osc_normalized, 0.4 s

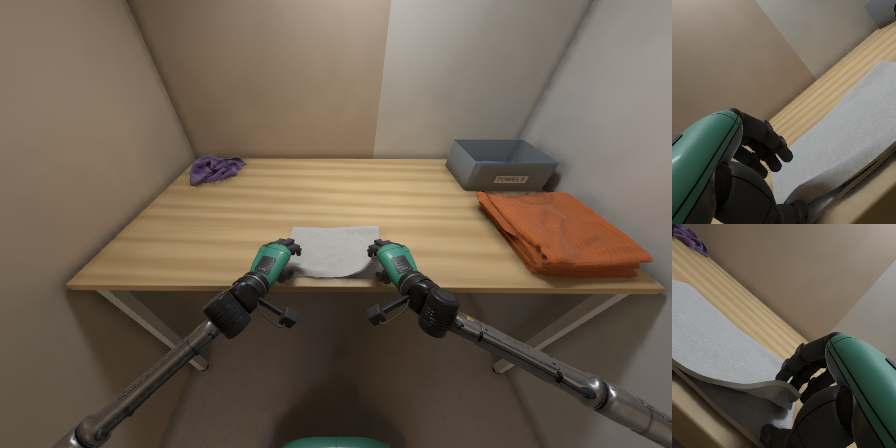R 511 -104 35, 54 16 -83, 79 24 56, 39, tips 15 20 124, 21 75 125, 4 74 125, -12 70 122, -28 72 109. L 515 114 37, 58 -18 -80, -76 25 -60, 37, tips 15 -21 124, 21 -74 125, 4 -72 125, -12 -71 121, -28 -71 109. Base. Head 0 34. Camera 143 0 504, 75 0 -66, 0 -100 0

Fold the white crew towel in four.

[-0.046, -0.004, 0.016, -0.009, 0.001, -0.046, 0.27, 0.002, 0.010, -0.001, 0.002, -0.018, 0.004, -0.006, -0.038, 0.001, 0.000, 0.000, 0.000, 0.000, 0.000, 0.000, -0.043, -0.002, 0.017, 0.018, 0.023, 0.059, 0.28, 0.001, -0.010, 0.000, 0.000, 0.000, 0.000, 0.000, 0.000, 0.000, 0.000, 0.000, 0.000, 0.000, 0.000, 0.000, 0.000, 0.000, 0.000, 0.000, 0.000]
